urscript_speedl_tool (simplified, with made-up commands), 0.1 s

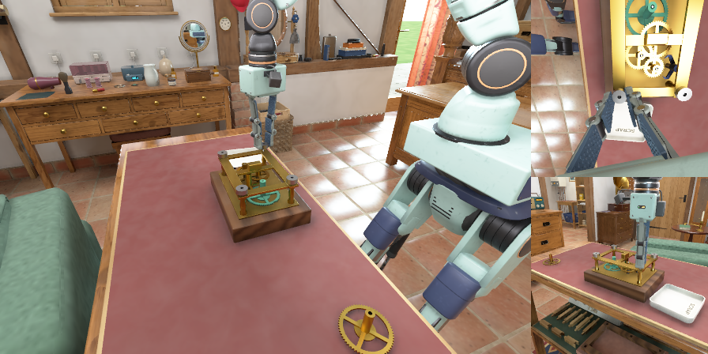R -8 288 673, 0 100 0, -82 0 -57, 22. Base. Camera 428, -1 52 86, 100 1 0

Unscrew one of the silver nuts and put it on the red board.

speedl(in_tool([0.009, -0.001, -0.001, 0.02, -0.02, -0.03]), a=5)
rq_move(228)
set_base([0.000, 0.000, 0.00])
